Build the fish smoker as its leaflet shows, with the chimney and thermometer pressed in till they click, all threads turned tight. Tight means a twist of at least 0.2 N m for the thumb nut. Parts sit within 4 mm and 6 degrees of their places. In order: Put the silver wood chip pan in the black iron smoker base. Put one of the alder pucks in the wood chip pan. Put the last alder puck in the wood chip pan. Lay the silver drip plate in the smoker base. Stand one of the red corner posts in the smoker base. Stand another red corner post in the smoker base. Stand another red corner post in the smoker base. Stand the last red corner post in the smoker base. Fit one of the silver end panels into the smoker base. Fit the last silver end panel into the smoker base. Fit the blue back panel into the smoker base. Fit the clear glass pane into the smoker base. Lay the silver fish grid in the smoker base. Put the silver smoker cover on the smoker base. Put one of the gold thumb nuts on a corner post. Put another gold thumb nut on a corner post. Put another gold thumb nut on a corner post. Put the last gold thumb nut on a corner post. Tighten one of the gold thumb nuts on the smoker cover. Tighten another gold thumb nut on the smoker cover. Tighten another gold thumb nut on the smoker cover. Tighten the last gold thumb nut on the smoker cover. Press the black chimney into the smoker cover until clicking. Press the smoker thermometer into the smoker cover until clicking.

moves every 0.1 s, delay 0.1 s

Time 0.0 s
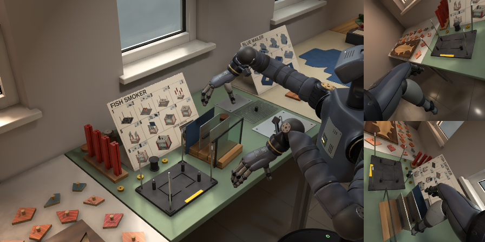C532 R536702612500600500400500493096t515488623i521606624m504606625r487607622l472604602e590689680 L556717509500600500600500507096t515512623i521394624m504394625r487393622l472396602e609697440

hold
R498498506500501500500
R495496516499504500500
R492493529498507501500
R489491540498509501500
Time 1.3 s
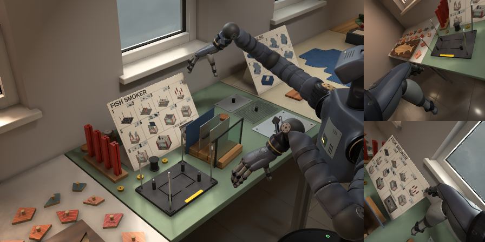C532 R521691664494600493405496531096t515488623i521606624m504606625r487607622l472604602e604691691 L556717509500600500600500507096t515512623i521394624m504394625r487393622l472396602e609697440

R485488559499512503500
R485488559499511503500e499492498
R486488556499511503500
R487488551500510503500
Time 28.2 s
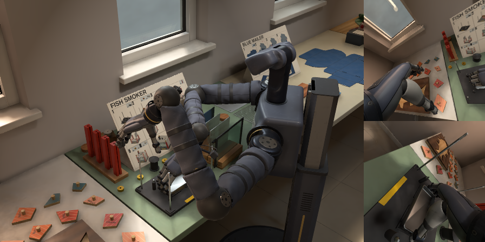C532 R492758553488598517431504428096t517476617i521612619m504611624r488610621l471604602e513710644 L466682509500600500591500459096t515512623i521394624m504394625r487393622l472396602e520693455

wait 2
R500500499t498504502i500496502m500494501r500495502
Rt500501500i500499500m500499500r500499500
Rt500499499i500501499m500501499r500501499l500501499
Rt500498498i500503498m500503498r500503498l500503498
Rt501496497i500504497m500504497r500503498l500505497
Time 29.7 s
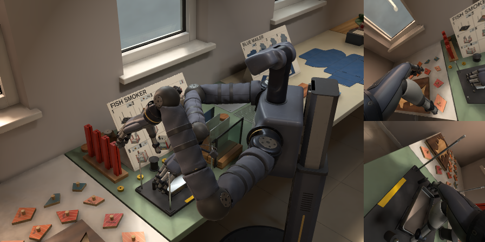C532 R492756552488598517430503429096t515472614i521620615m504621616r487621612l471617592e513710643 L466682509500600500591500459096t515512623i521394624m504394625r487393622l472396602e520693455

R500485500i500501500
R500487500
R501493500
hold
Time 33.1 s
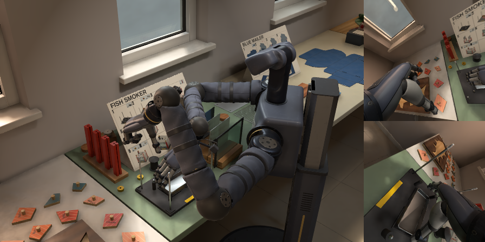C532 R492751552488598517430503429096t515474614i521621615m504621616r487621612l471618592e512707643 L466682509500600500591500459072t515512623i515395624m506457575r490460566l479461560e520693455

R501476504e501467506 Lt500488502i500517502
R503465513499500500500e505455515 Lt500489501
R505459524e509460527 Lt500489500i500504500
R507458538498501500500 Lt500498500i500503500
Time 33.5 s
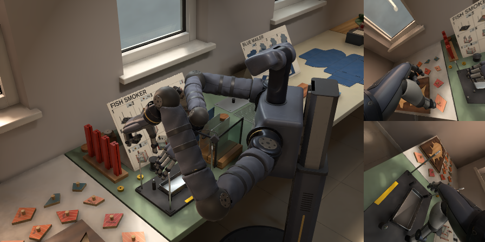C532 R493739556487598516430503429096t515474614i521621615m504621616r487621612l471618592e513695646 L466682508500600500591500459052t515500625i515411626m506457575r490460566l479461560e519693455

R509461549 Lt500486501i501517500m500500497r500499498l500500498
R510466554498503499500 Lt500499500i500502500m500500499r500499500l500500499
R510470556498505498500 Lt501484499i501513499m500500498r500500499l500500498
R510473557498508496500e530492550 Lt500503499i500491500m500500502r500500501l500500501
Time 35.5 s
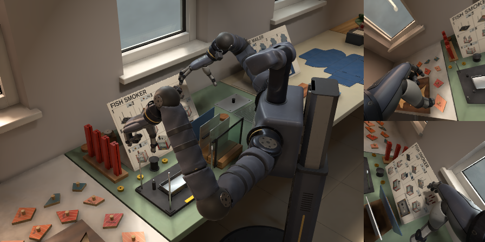C532 R516696641499600499401499512096t515474614i521621615m504621616r487621612l471618592e569681707 L466682509500600500591500459046t515495625i515412626m506457575r490460566l478461560e520693455

R500495500e500494500 L500494500e500495500
R500489500e500488500 L500489500e501489499
R500483500e500483500 L501484500e501483499
R501479500e500480500 L501480500e500480500
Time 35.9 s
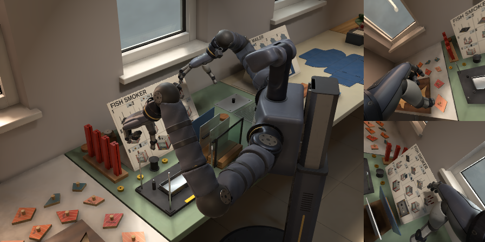C532 R516693641499600500401499512096t515474614i521621615m504621616r487621612l471618592e569678707 L466679509500600500591500458046t515495625i515412626m506457575r490460566l478461560e520690455

R500475500e499476499 L500475500e498477502
R500473500e499475499 L500472500e497475503
R500476500e499477499 L500475500e499476501
R500479500e500478500 L500479500e500479500
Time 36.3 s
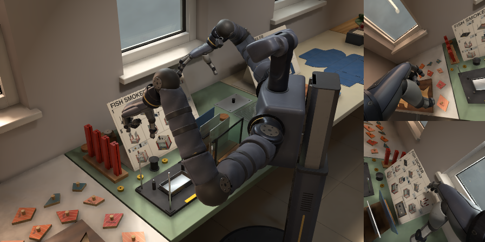C532 R516682641499600500401499512096t515474614i521621615m504621616r487621612l471618592e568668707 L467667509500600500591500458046t515495625i515412626m506457575r490460566l478461560e519680456

R500478500e500478500 L500478500e500478500
R500477500e500477500 L500478500e500477500
R500478500e500478500 L500478500e501478500
R501479500e500479500 L500479500e500479500
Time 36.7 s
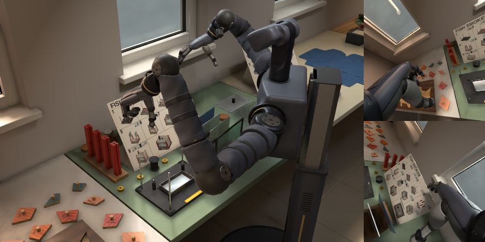C532 R516672641499600500401499512096t515474614i521621615m504621616r487621612l471618592e568658707 L466658509500600500591500458046t515495625i515412626m506457575r490460566l478461560e519671456

R501479500e500479500 L500479500e500479500
R500479500e500478500 L500479500e501479499
R500478500e500478500 L500478500e501478499
R500477500e500477500 L500477500e500478500
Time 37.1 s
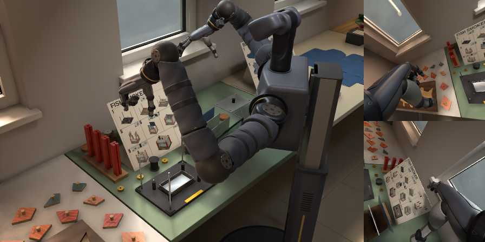C532 R516663641499600500401499512096t515474614i521621615m504621616r487621612l471618592e568649707 L466648509500600500591500459046t515495625i515412626m506457575r490460566l478461560e519661456

R500477500e500477500 L501477500e500478500
R500478500e500478500 L501478500e501478500
R500480500e500479500 L500480500e501479500
R500483500e501481501 L500483500e502481498
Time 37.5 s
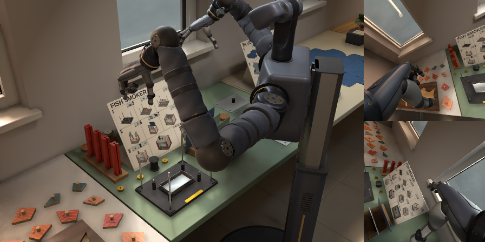C532 R516653641499600500401499512096t515474614i521621615m504621616r487621612l471618592e568639707 L467639509500600500591500458046t515495625i515412626m506457575r490460566l478461560e519651455

R500488500e501485501 L500488500e503485497
R500494500e501492501 L500494500e502492498
hold
hold
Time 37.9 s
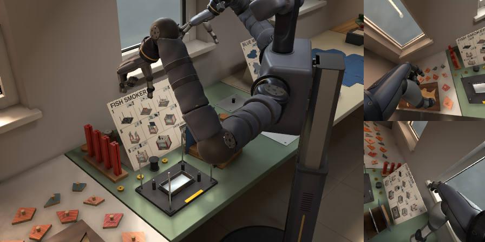C532 R516649641499600500401499512096t515474614i521621615m504621616r487621612l471618592e569633707 L467635509500600500591500459046t515495625i515412626m506457575r490460566l478461560e520645455

hold
hold
R501499500
B503500494
B512500480
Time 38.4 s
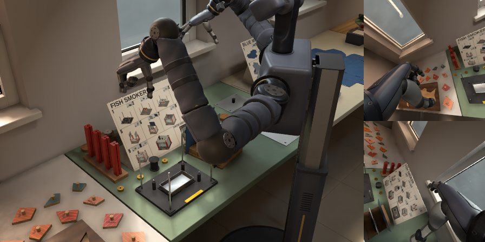C532 R516649641499600500401499512096t515474614i521621615m504621616r487621612l471618592e569633707 L466635509500600500591500459046t515495625i515412626m506457575r490460566l478461560e520645455

L498500502 B523499462
R496502504500500499500 B531498446
B535498438
B535498441
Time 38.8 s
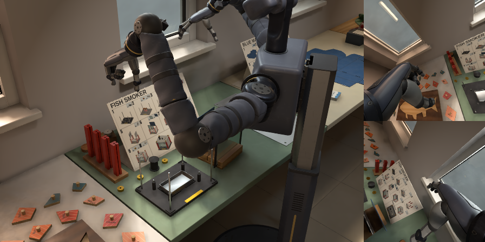C532 R515648650499600500402499522096t515474614i521621615m504621616r487621612l471618592e574633712 L453634524499600501586501450046t515495625i515412626m506457575r490460566l478461560e500645466

B531498449
B522499463
B511500482
B502500490
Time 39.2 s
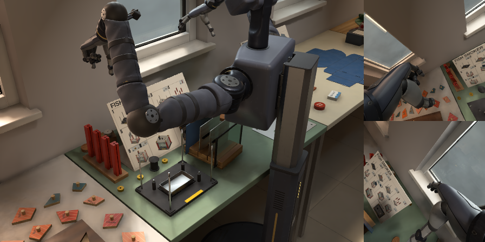C532 R515649668500600500407500536096t515474614i521621615m504621616r487621612l471618592e584633718 L434635553500600500578500437046t515495625i515412626m506457575r490460566l478461560e472645486

R502498495 L503499495 B499500481
B500500463
R501500503 L501499503 B500500447
L499500507 B500500437
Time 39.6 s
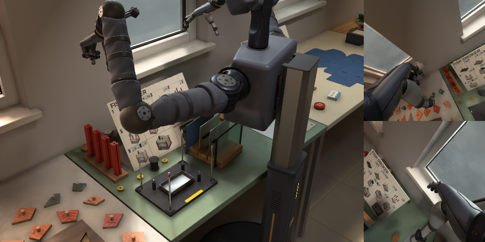C532 R521648670500600500409499542096t515474614i521621615m504621616r487621612l471618592e592633717 L432634560500600501573501432046t515495625i515412626m506457575r490460566l478461560e466645493

B500500434
B500500436
B500500444
B500500456
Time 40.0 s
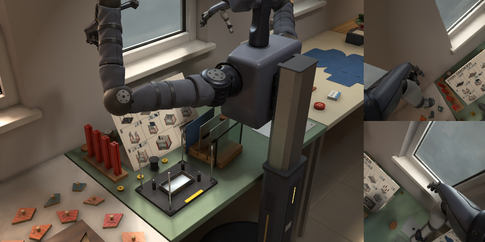C532 R539649681500600500419500559096t515474614i521621615m504621616r487621612l471618592e618633712 L431634591500600500559500419046t515495625i515412626m506457575r490460566l478461560e451645517

B500500472
R498500500 L499500499
R498500499 L499500498
hold
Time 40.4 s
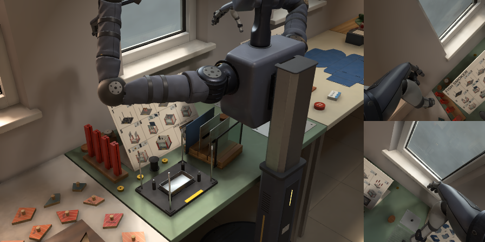C532 R549649684499600500425500566096t515474614i521621615m504621616r487621612l471618592e630633707 L433634604500600500551500414046t515495625i515412626m506457575r490460566l478461560e445645529

hold
hold
hold
hold
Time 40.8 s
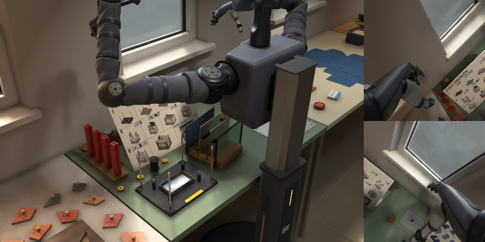C532 R548649683500600500425500566096t515474614i521621615m504621616r487621612l471618592e629633708 L432634602500600500551500414046t515495625i515412626m506457575r490460566l478461560e446645528

hold
hold
L497510502499505501500
L493522505498511502500
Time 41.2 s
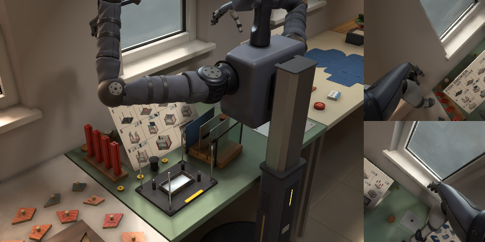C532 R548649683500600500425500566096t515474614i521621615m504621616r487621612l471618592e629633708 L432634602500600500551500414046t515495625i515412626m506457575r490460566l478461560e446645528

L489535509498516502500
L487544511497520503500
L486552513497524504500
L486557516498526504500
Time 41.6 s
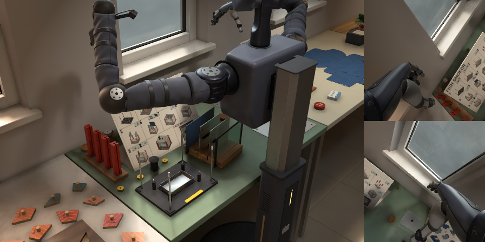C532 R548649683500600500425500566096t515474614i521621615m504621616r487621612l471618592e629633708 L428648606496600497531498405046t515495625i515412626m506457575r490460566l478461560e447650524

L487559518498526505500
L490560520498526505500
L491560521499525505500
L492559521500524504500e496512510
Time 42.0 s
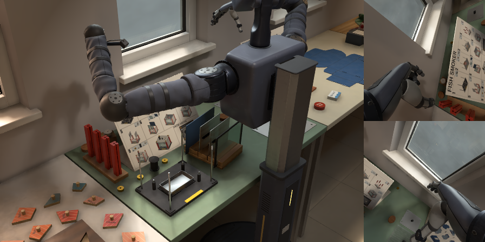C532 R548649683500600500425500566096t515474614i521621615m504621616r487621612l471618592e629633708 L422674613488599496492495400046t515495625i515412626m506457575r490460566l478461560e447656524

L492559519501523504500e495512514
L490559517501523505500e495515516
L487560514501522505500
L485559511501522505500
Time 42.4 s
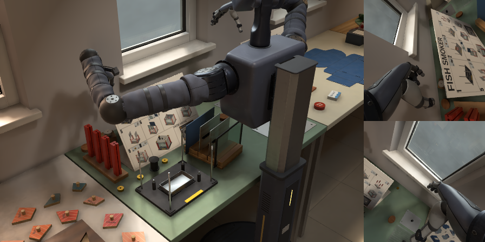C532 R548649683500600500425500566096t515474614i521621615m504621616r487621612l471618592e629633708 L418700622481598501458493410046t515495625i515412626m506457575r490460566l478461560e445662530

L481557506502521505500
L478553501503519505500
L475549496503517504500
L474546493503516504500
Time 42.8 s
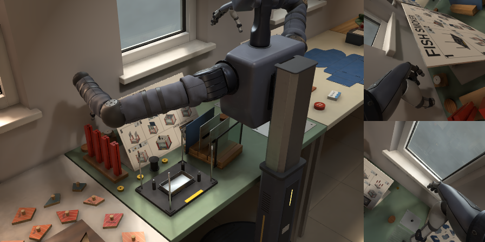C532 R548649683500600500425500566096t515474614i521621615m504621616r487621612l471618592e629633708 L410725625476597510433491426046t515495625i515412626m506457575r490460566l478461560e443671539

L475541492503514504500
L477536492502512503500
L479530492502511503500
L481526492502509503500
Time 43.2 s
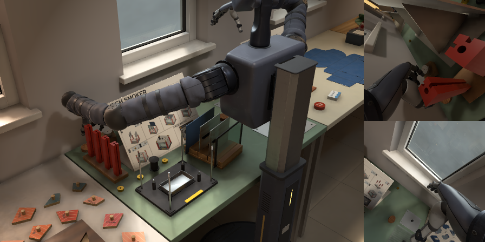C532 R548649683500600500425500566096t515474614i521621615m504621616r487621612l471618592e629633708 L399743623475595520419491442046t515495625i515412626m506457575r490460566l478461560e444680549

L486520493502507502500
L491513496501505501500
L495506498500502501500
hold
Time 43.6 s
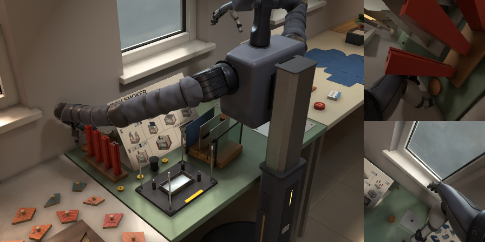C532 R548649683500600500425500566096t515474614i521621615m504621616r487621612l471618592e629633708 L392753620476594525413491451046t515495625i515412626m506457575r490460566l478461560e445684559

hold
hold
L500500500
hold
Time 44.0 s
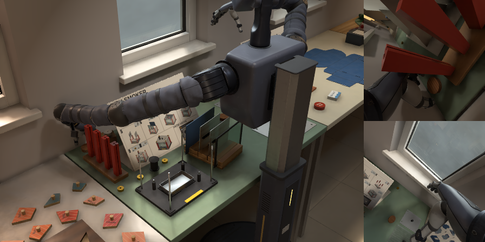C532 R548649683500600500425500566096t515474614i521621615m504621616r487621612l471618592e629633708 L392753620475594525413490451046t515495625i515412626m506457575r490460566l478461560e445684560

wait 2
L500507501t500496500i500503500
L500514501500500501500
L500516501t499500500i500499500
L499513500t500491500i501509500m500500498r500500499l501500499
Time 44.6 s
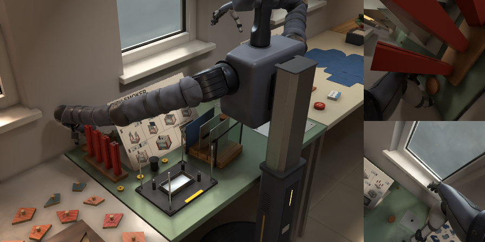C532 R548649683500600500425500566096t515474614i521621615m504621616r487621612l471618592e629633708 L392756620475593525413490451042t515492625i515414626m506457575r490460566l478461560e445685562

L500508500t500499500i500501500m500500499r500500501l501500500
Lt501490499i501510499m500500499r500500499l500500499
Lt500503500i500497500m500500501r500500501l500500501
hold
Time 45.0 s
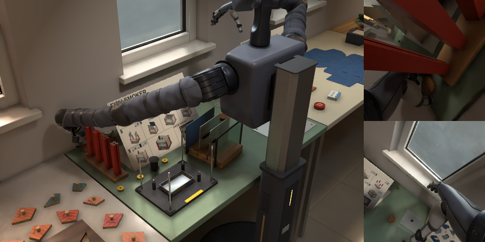C532 R548649683500600500425500566096t515474614i521621615m504621616r487621612l471618592e629633708 L392760620474593525413489451035t515488625i515419626m506457573r490460566l479461559e446686565

L500500500
Lt500496500i500504500
Lt500495500i500503500l500500499
Li500504500
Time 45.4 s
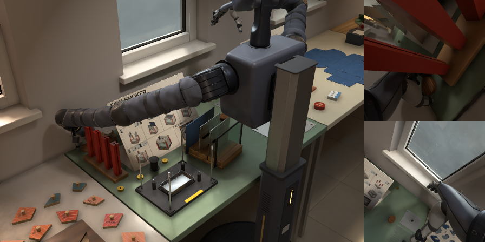C532 R548649683500600500425500566096t515474614i521621615m504621616r487621612l471618592e629633708 L392760620474593525413489451038t515490625i515417626m506457574r490460566l479461560e446686565

Lt500496500i500505500
hold
Lt500501500i500501500
Lt500496499i500504499m500500499r500500499
Lt500491499i500509499m500500497r500500497l501499498
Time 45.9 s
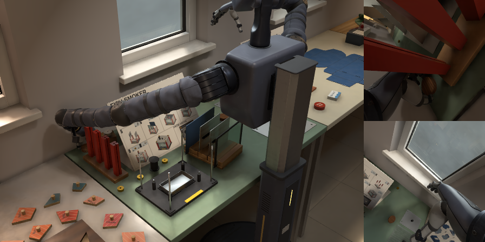C532 R548649683500600500425500566096t515474614i521621615m504621616r487621612l471618592e629633708 L392760620474593525413489451032t515486625i515422626m506457574r490460566l478461559e446686565

Lt501489498i501510498
Lt501489499i501511499m500500497r500500497l501499497
Lt501489499m500500497r500500497
Lm500500497r500500497l500500498
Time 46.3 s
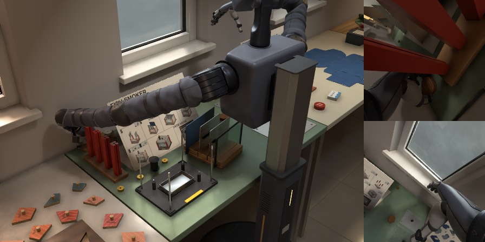C532 R548649683500600500425500566096t515474614i521621615m504621616r487621612l471618592e629633708 L392760620474593525413489451029t515484624i515423626m506457571r490460563l479460557e446686565

Li501511498m500500497r500500497l500500498
L500497500
L500488500m500500497r500499497l500499498
L500479499e494488485
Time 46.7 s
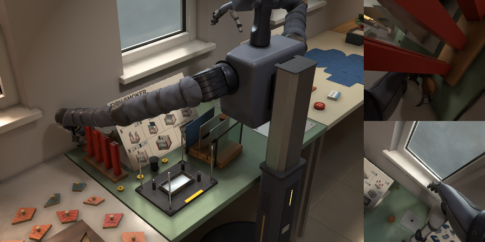C532 R548649683500600500425500566096t515474614i521621615m504621616r487621612l471618592e629633708 L392758620474593525413489451023t515481624i516428625m506457567r490460560l479460554e446686564

L498474498t500490499i500509499m500500497r500499497l500499498
L497472497l500499498
L496472496500501500500t500491499m500499498r500499498
L494471494499501500500t500494499i501505499
